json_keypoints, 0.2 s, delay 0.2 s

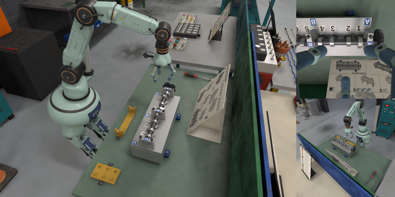R 472 94 310, -1 -1 -100, 50 87 -1, 70, tips 0 -43 145, 37 21 146, -38 22 145. Base. Camera 714 -770 945, -26 70 -66, 94 33 -2
{"arm": {"points": [473.1, 94.5, 429.9, 449.9, 54.5, 310.3, 495.0, 132.8, 309.5], "thumb": [0.0, -42.9, 145.4], "index": [37.4, 21.3, 145.6], "middle": [-37.7, 21.8, 145.3]}, "base": [0.0, 0.0, 0.000]}

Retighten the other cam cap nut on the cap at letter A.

{"done": true}
